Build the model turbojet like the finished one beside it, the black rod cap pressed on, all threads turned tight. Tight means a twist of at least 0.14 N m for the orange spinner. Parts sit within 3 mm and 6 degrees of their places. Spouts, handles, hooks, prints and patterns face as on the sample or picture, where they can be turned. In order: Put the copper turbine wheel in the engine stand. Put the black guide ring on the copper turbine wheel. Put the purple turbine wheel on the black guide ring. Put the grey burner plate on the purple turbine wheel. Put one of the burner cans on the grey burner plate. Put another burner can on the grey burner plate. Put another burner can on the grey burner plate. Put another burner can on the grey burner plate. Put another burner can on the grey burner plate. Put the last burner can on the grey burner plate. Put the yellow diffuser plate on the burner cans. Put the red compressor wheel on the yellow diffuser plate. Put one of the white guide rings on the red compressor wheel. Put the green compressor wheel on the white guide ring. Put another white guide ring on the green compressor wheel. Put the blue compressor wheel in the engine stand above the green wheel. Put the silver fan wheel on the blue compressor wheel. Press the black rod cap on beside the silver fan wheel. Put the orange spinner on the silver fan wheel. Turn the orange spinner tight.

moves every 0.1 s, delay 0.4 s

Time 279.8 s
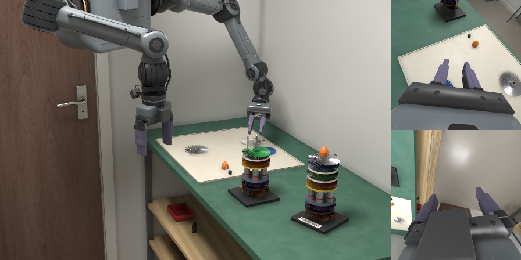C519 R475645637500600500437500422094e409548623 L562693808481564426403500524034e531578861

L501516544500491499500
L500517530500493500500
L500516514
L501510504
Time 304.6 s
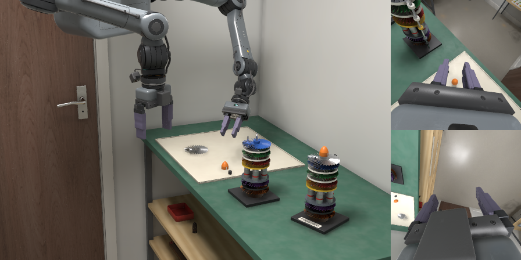C519 R475633637500600500437500422094e409536623 L531682769468564430409500542034e537569853

L478519540499490500500
L477519541499489500500
L477518541500489500500
L478518540500490500500
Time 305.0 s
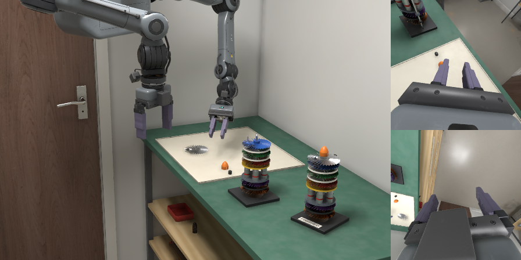C519 R475633637500600500437500422094e409536623 L521690787479565426404500527034e531570859

L480519538500491499500e482527500
L483519531500492499500
L490517517500495500500
L496513507
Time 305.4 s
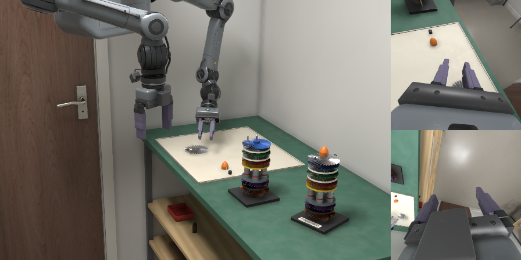C519 R475633637500600500437500422094e409536623 L511698805491564424401500511034e525577862

L500506502
hold
hold
hold
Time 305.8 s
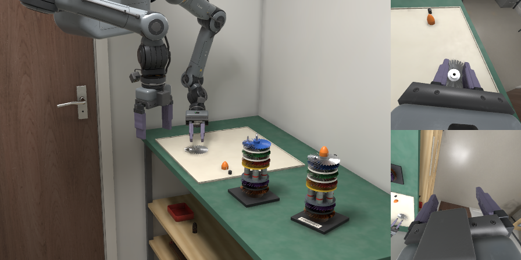C519 R475633637500600500437500422094e409536623 L504706818500564423400500500034e518588862

L500506500500499500500
L499511500
L498512500
L500511500
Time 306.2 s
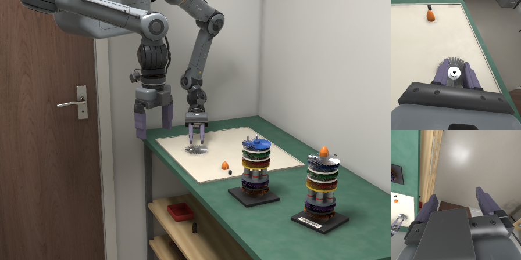C519 R475633637500600500437500422094e409536623 L504708819500564423400500500034e517589861

L501507500
L500502500
hold
L500500500500500500466
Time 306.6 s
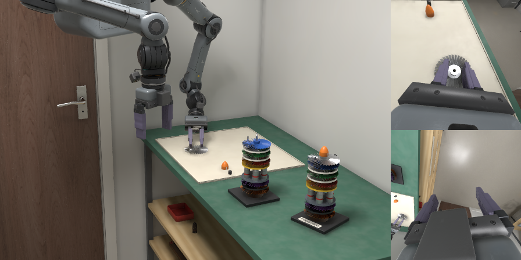C519 R475633637500600500437500422094e409536623 L503712819501564423400500499034e514593860

hold
L500500500
hold
hold
hold
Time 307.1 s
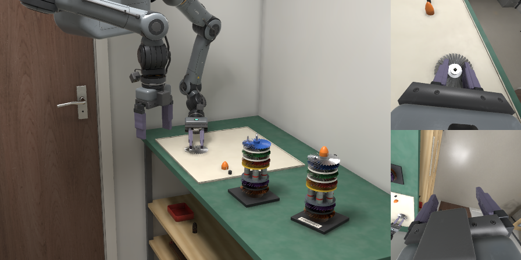C519 R475633637500600500437500422094e409536623 L503713819501564423400500499034e513595859

hold
hold
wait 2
L500499500
L501493498
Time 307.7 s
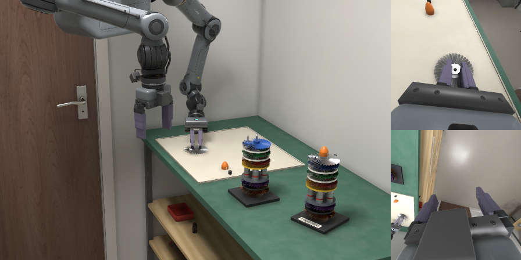C519 R475633637500600500437500422094e409536623 L503713819501564423400500499020e513595859

L502485495500501500500
L508479484500505500500
L513475471500508500500
L517473463500509500500
L517471461500509500500
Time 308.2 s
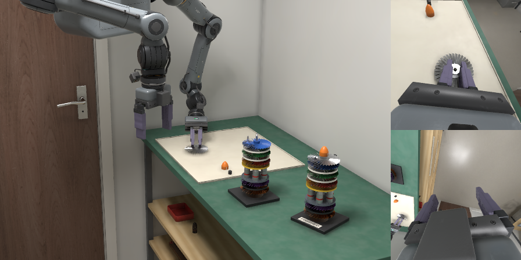C519 R475633637500600500437500422094e409536623 L504711818501564423400500499019e514593860

L517470460500510500500
L517471460500510500500
L517471460500510501500
L518471460500510501500
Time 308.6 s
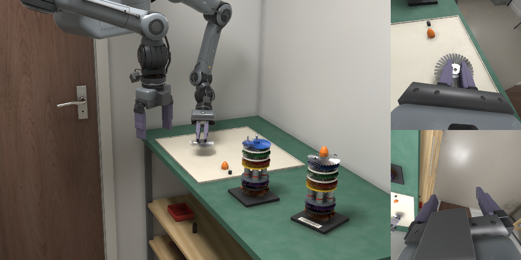C519 R475633637500600500437500422094e409536623 L509700806493564424401501510019e524581861

L519472460500510500500
L518473460500510500500
L518474459500510500500
L518475459500510500500
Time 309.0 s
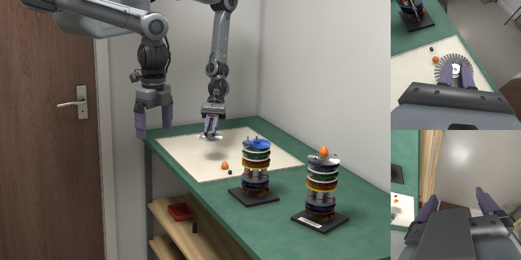C519 R475633637500600500437500422094e409536623 L517687788481564426403500525019e530569861

L518476458500510501500
L519477458500510501500
L519478457500510500500e518504474
L519480457500510500500e520505468
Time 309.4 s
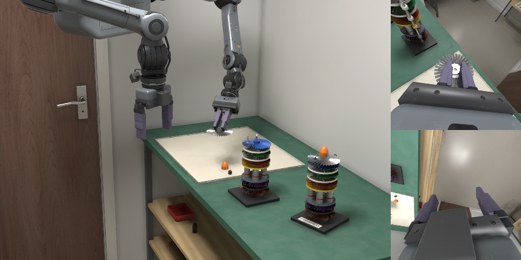C519 R475633637500600500437500422094e409536623 L525675770470564430408501540019e534564859

L520480457500510500500e520504465
L520481457500510500500
L520482456500509500500
L520482456500509500500
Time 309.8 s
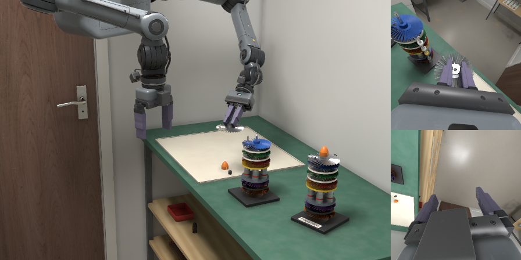C519 R475633637500600500437500422094e409536623 L534665751459564435415500553019e540566850

L520482456500510499500
L520482457500510499500
L517487463500508500500
L513494472500506500500
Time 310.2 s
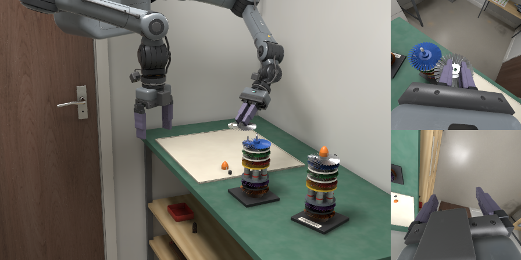C519 R475633637500600500437500422094e409536623 L543657732450564442424500565019e549568833

L507504484
L503511494500501500500
L500509499
L500503499
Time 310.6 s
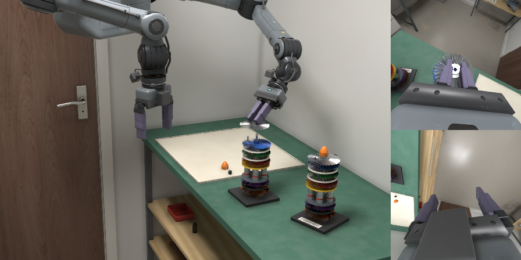C519 R475633637500600500437500422094e409536623 L551650715443564449434500575019e555567811

hold
hold
hold
L500502500
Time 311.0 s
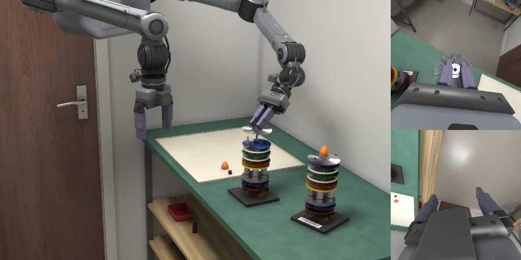C519 R475633637500600500437500422094e409536623 L552653712441564450435500576019e555568802

L500504500
L500506501
L500506501
L499506500501500499500
L499505499503500497500
